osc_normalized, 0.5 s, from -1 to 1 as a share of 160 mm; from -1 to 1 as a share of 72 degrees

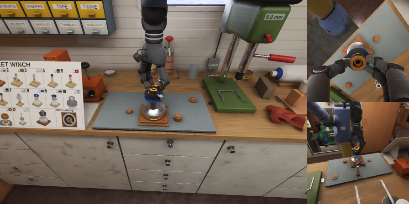R 617 78 190, 0 0 -100, 67 74 1, 43, tips 0 -34 177, 15 31 178, -15 32 178. Camera 139 11 500, 77 11 -63, 14 -99 0

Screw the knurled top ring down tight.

[0.009, 0.000, -0.002, -0.003, 0.001, 0.718, 0.33, 0.000, -0.025, -0.005, 0.000, 0.022, 0.000, 0.000, 0.018, 0.000]
